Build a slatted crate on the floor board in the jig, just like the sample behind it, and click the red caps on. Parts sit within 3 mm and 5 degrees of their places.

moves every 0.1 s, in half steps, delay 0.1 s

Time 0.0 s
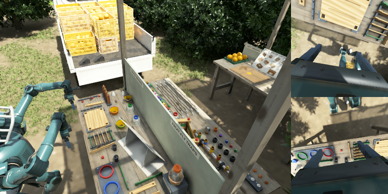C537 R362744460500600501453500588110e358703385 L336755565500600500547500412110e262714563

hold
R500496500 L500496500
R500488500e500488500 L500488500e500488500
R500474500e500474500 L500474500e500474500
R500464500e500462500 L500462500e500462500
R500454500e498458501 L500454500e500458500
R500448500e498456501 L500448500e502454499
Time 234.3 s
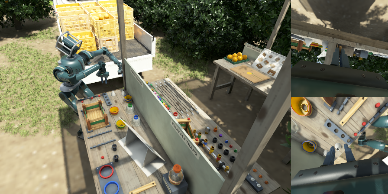C537 R387762666500600499403500524030e326725625 L428809761534549420592500539005e356752848

L496502511
L495502512
L495502512
L496502511504500502500
L496502511
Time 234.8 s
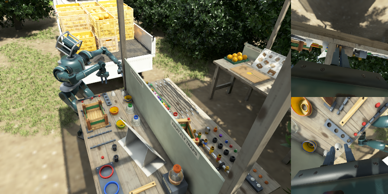C537 R387762666500600499403500524030e326725625 L427809764534550420592500539005e354751850

L496502511
L495502512
L495504510
L495504510504500502500
L497504508
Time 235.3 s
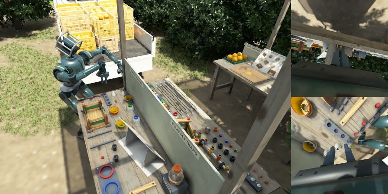C537 R387762666500600499403500524030e326725625 L426809766533551421592500539005e352750851

L497504508
L497506508
L497506508
hold
L500504503
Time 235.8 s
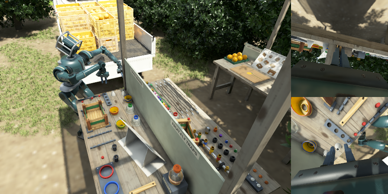C537 R387762666500600499403500524030e326725625 L425809768533551421592500539005e351750852

hold
hold
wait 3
L498496501
L498488501
L501482502500500500500
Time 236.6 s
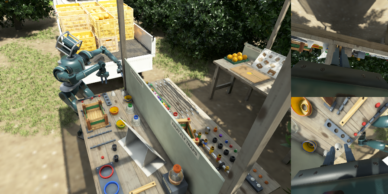C537 R387762666500600499403500524030e326725625 L425809768533552421592500539005e351749852

L503480500
L500478506
L499478514500502500500
L497474527500506500500
L496472538500508500500
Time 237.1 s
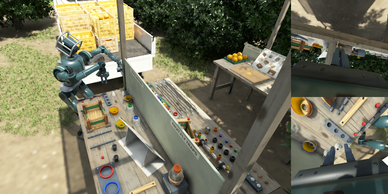C537 R387762666500600499403500524030e326725625 L425804770533552421592500539005e349748853

L494468545501508502500
L494470545503508500500
L496474538503508500500
L498478531500506500500
L499488517500504500500
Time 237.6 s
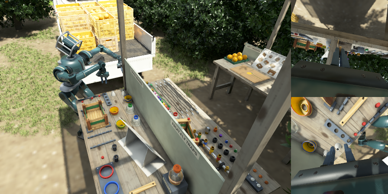C537 R387762666500600499403500524030e326725625 L423797780528553420594500533005e343745855

hold
hold
hold
hold
L485488489500510500500
L470474478500520500500
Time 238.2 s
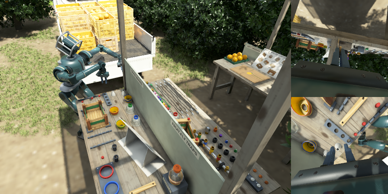C537 R387762666500600499403500524030e326725625 L423795783526553419595500530005e343745856

L456462459500528500500
L449456441500534500500
L452460423500534500500
L458470412500528500500
L466478405500520500500
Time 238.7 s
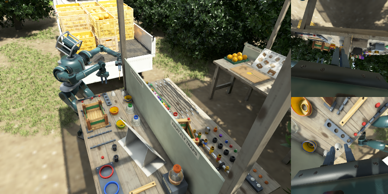C537 R387762666500600499403500524030e326725625 L413786770505554416600500506005e346745854

L473484402500516500500
L477488401500514500500
L477490401500512500500
L477490401500510500500e557502456
L477490401500512500500
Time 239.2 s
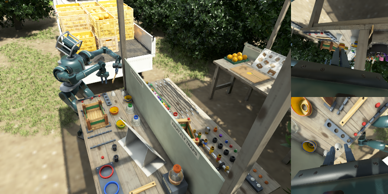C537 R387762666500600499403500524030e326725625 L405782744492554416600500491005e359749846

L477490401500512500500
L477490401500512500500
L479490402497510500500
L480492406497508500500
L482494418500506500500
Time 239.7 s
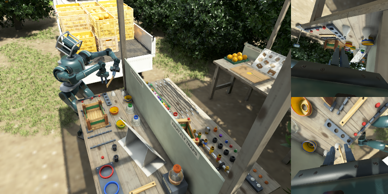C537 R387762666500600499403500524030e326725625 L399779718483554418598500480005e375749830

L481496426500504500500e534492441
L484498432e528490447
L483498435e525490446
L487500445500500500500
L490498461
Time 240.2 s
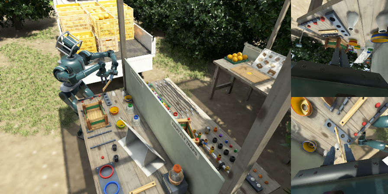C537 R387762666500600499403500524030e326725625 L395778698480554418597500477005e384748815

L496498480
hold
L500500500
hold
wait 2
R502514499501500502500
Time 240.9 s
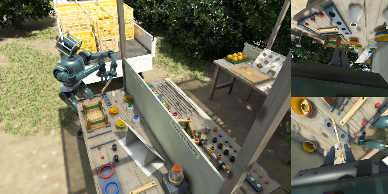C537 R387762666500600499403500524030e326725625 L393778692480554418597500477005e385747810

R502530499
R502542499501500502500
R503542500
R503540500
R500536500
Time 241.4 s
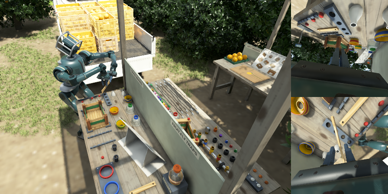C537 R387770666499600500403499524030e326728624 L393778692480554418597500477005e385747810

R500530500
R500524500
R500514500
hold
hold
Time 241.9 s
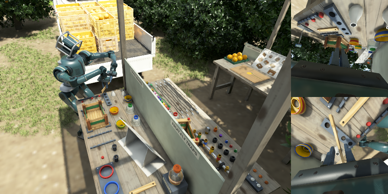C537 R387776666499600500403499524030e326732623 L393778692480554418597500477005e385747810

R500500500501500502470
hold
hold
hold
hold
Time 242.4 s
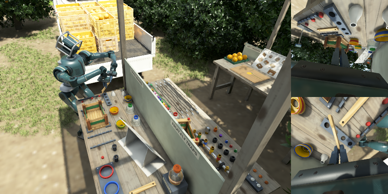C537 R387776666498600501403498524006e326732623 L394778692480554418597500477005e385747810

hold
hold
hold
L500500500500502500521
hold
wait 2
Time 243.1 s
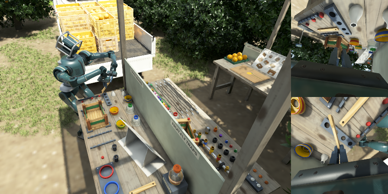C537 R387776666499600501403498524005e326732623 L393778692480554418597501476019e385747810

hold
hold
L502496509
L504486523
L512480545499496498500
L522484565497492500500
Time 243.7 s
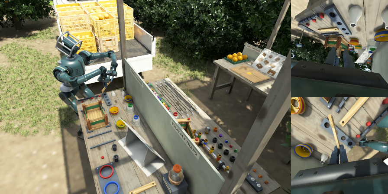C537 R387776666498600501403498524005e327732623 L394777695480554418597501476026e385747812

L531502582494486502500
L536528588491480502500
L542548591490474501500
L543554590487472501500
L545554591487472501500
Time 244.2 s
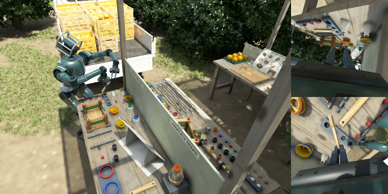C537 R387776666498600501403498524005e326732623 L401779713490550414599500488026e374751831

L546554590489472499500
L551558583489472499500
L557560569489470499500
L566562551490472498500
L570562529492472497500
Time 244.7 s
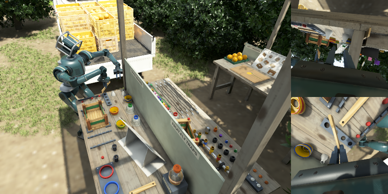C537 R387776666499600501403498524005e326732623 L415795738516539409599500517026e360756844

L570560511493474498500e513538478
L570556498493476498500
L561548494496482498500
L544536493497486500500
L527518498
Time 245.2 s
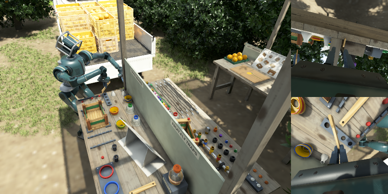C537 R387776666499600501403498524005e327732623 L431809741535533412593500537026e362767839

L510508499499496498500
L503502500
hold
hold
hold
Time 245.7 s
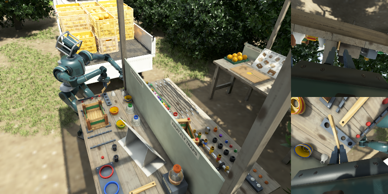C537 R387776666498600501403498524005e327732623 L436813741539532414591500541026e363770837

hold
hold
hold
L500498500
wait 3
L505506488
L507512475
L509514468
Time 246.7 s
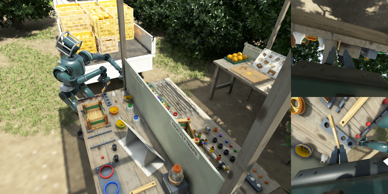C537 R387776666499600501403498524005e327732623 L436813740539532414591500541026e363770836

L512512471500498500500
L510508475
L509506479
L508504482
L508502482
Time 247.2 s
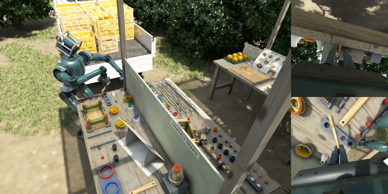C537 R387776666498600501403498524005e327732623 L439816733540532414591500542026e367773831

L508502485
L505502485
L504502489
hold
hold
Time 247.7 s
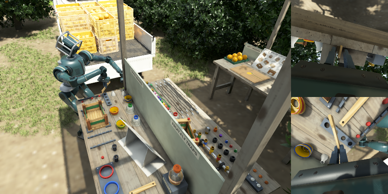C537 R387776666498600501403498524005e327732623 L441816729540532414591500542026e369774827

L500500500501500502474
hold
hold
hold
hold
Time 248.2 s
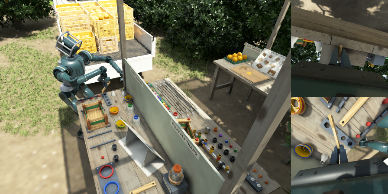C537 R387776666498600501403498524005e327732623 L441816729540533414591500542007e370774827

hold
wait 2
L498494507
L495488512501502502500
L495484515
L493486517503502500500
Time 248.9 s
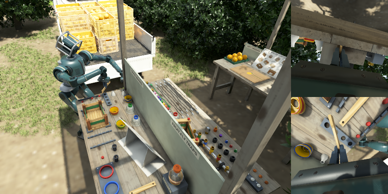C537 R387776666498600501403498524005e327732623 L440815730539533414591500542005e370772829

L490490525
L488492535
L481496543
L478498545
L478498548
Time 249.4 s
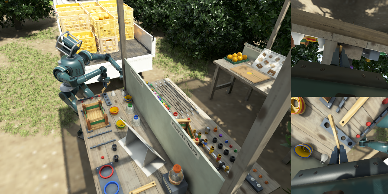C537 R387776666498600501403498524005e327732623 L437813739539534414591500541005e366769835

L480498547
L481500548
L480500547
L478498548
L478498548
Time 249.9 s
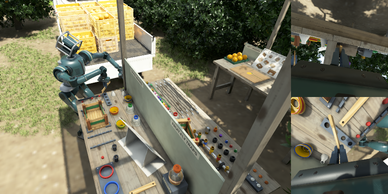C537 R387776666498600501403498524005e327732623 L431813751539534414591500541005e358766843

L481498548
L480498547
L480498547
L478498548
L480496547
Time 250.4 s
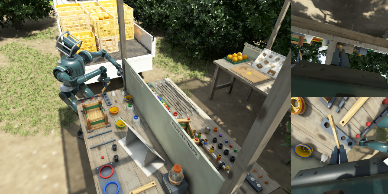C537 R387776666498600501403498524005e327732623 L426812764539534414591500541005e350761850

L480490547
L480476544
L482462540
L485462532
L490472522
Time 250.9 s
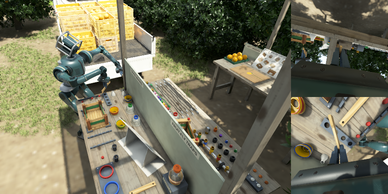C537 R387776666498600501403498524005e327732623 L420806776539535415591500541005e344749855

L495486512
hold
hold
hold
hold
R493502501500486500500 L489492491500512500500
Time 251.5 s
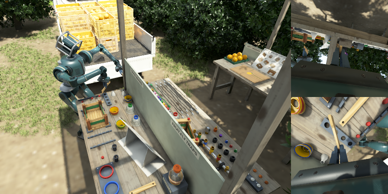C537 R387776666498600501403498524005e327732623 L419804778539534414591500541005e343744856

R484502500500470500500 L474482480500524500500
R473504500502452499500 L459472464500536500500
R466508500502436499500 L451468453500544500500
R459510501500422500500 L453470440500546500500
R456510501500414500500 L462474432500546500500
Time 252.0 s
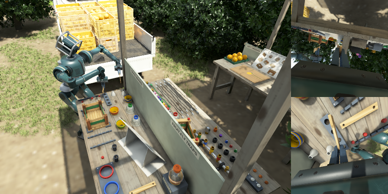C537 R381778666499600501401499484005e324733620 L411797769513534407599500514005e344746855

R453510501500410500500 L471478427500542500500e545562469
R453510501500410500500 L478480426500538500500e551556461
R453510501501410502500 L482480428500536500500e553554454
R454508502501410502500 L483484435500532500500
R453510501501410502500 L489488451500524500500
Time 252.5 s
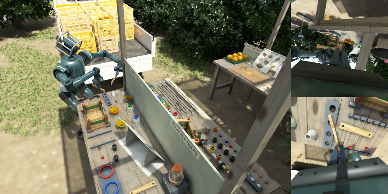C537 R369780666499600500444499417005e317736614 L404792750479534408598500478005e355762847

R453510501502410499500 L492492467500516500500
R453510501503410500500 L496496483
R453510501501408502500e473506484 L499498496499502498500
R454510502500410500500e474506485
R453508504500410500500e475508487 L500500500500500500500
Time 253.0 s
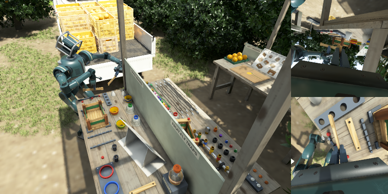C537 R358783666500600500514500401005e310739609 L403790744470534411595500468005e361767840

R454510502501410502500e474510485 L500500500
R453510501501410502500e473510487
R459508501501420502500e475510487
R464508502501432502500e479506491 Le502506499
R474504501500450500500
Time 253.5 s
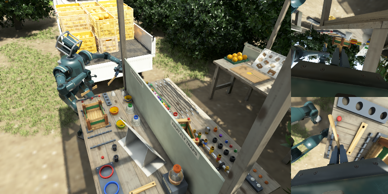C537 R345785667500600500584500446005e303742606 L403790744470534411595500468005e361766840

R483504502500466500500
R493500501500484500500
R497502500
hold
R500500500500500500500
R500498500
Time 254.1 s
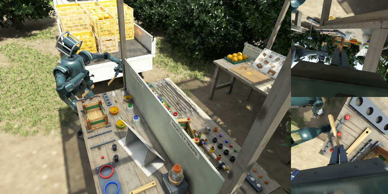C537 R342786667500600500593500464005e301742605 L403790744470534411595500468005e361767840

R500492500e500494500 L500494500e502492499
R500480500e500482500 L500482500e502480499
R500468500e500468500 L500466500e502468499
R500458500e500458500 L500456500e502460499
R500448500e500452500 L500446500e500454500
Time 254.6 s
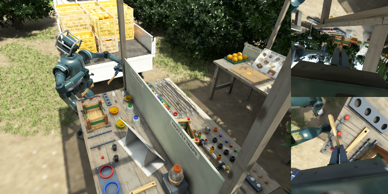C537 R342781667500600500593500465005e301738605 L403785744470534411595500468005e361763840

R500444500e500450500 L500444500e501452502
R500456500e500458500 L500458500e500458500
R500460500e500460500 L500462500e502460499
R500462500e500460500 L500460500e502460499
R500460500e500460500 L500458500e500460500
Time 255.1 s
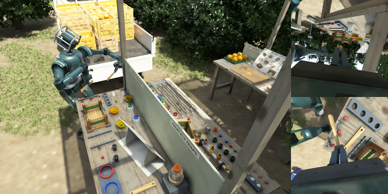C537 R342770667500600500593500465005e301727605 L403774744470534411595500468005e361752841

R500460500e500460500 L500460500e500460500
R500458500e500458500 L499460498e502460499
R500460500e500460500 L500460500e502460499
R500460500e500460500 L500458500e500460500
R500462500e500462500 L500462500e500460500
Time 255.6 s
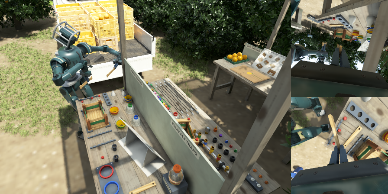C537 R342758667500600500593500465005e301716605 L403762744470534411595500468005e361741841

R500464500e499462498 L500464500e502460499
R500464500e499462498 L500464500e502460499
R500470500e499464498 L500470500e500464497
R500482500e499476498 L500482500e500476497
hold
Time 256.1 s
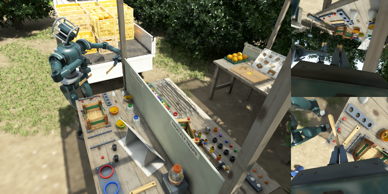C537 R342749667500600500593500465005e301706605 L403753744470534411595500468005e361731840

R500500500
hold
hold
hold
B495497496
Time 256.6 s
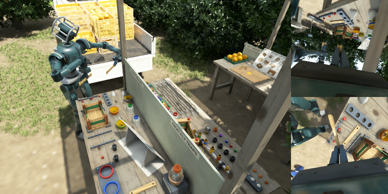C537 R342749667500600500593500465005e301705605 L403753744470534411595500468005e361730840

B486492489
B474485481
L493496498 B464479473
B456474467
B450471462
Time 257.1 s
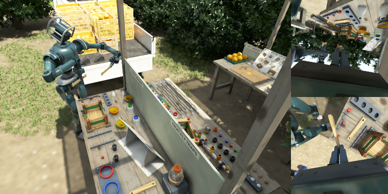C537 R324749661500600500591500459005e283705602 L390753734464534413593500462005e355729834

B445468459
B442467457
B441467456
B443468457
B447470460
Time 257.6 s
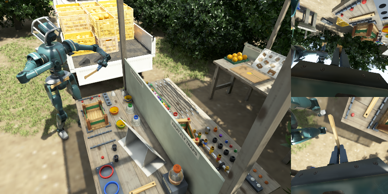C537 R279749651500600500584500445005e230705599 L354753713452534420586500448005e336729818

B453473465
B461477470
B470482477
B479488484
B490494492
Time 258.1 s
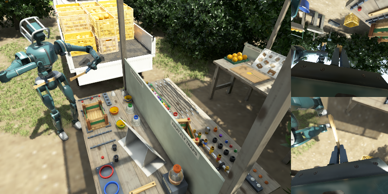C537 R244749648500600500577500436005e187705603 L327753702443534425579500439005e319729807

B501496495
B512493491
B522487483
B532480474
B541473467
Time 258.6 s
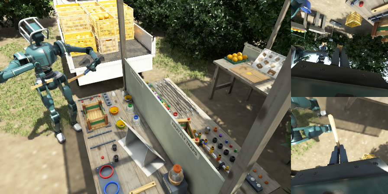C537 R242748641500600500574500433005e181705599 L326753691440534428577500436005e321729798

B547468462
B552465458
B555463455
B555463454
B554464455
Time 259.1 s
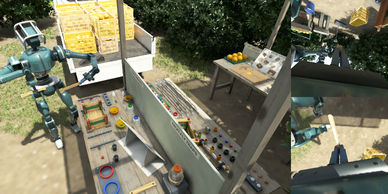C537 R236749606500600500563500423005e170705575 L327753643430534438566500425005e337729753

B551466457
B546469462
B539474468
B531480475
B522486482
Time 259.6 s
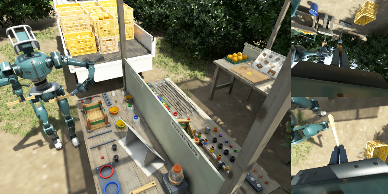C537 R225749574500600500552500415005e155705552 L320753598422534448555500417005e346729703

B511493490
B504497500
B505496511
B511491522
B518486533
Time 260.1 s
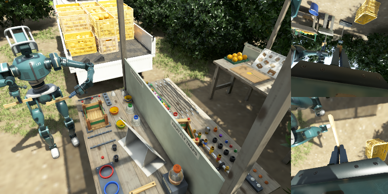C537 R224748569500600500552500414005e152705546 L319753592422534448555500416005e346729692

B525481543
B530478552
B535474561
B538472568
B542470574
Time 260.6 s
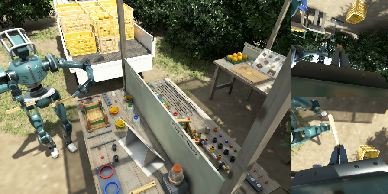C537 R237749555500600500564500423005e171705520 L328753592431534437567500426005e338729697

B544468577
B546467580
B546467582
B547467582
B546468580
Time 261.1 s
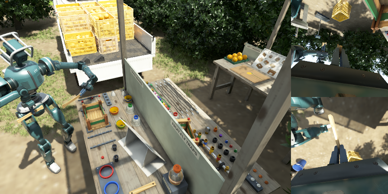C537 R269749534500600500585500447005e212705484 L343753598454534418587500451005e323729700

B544469577
L500500500500502500500 B540471572
B536473565
B532476558
B528479549
